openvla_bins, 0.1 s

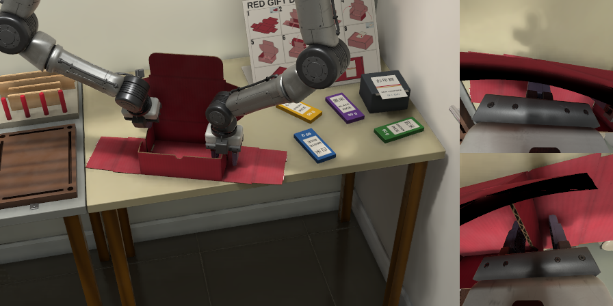R -12 12 1845, 4 72 70, 98 9 -15, 44. L -229 -92 1870, 12 35 93, 98 8 -16, 0. Base. Camera 1216, -3 -77 -64

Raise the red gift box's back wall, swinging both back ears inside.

128 127 127 127 128 128 118 128 128 128 128 128 128 0 128 128 128
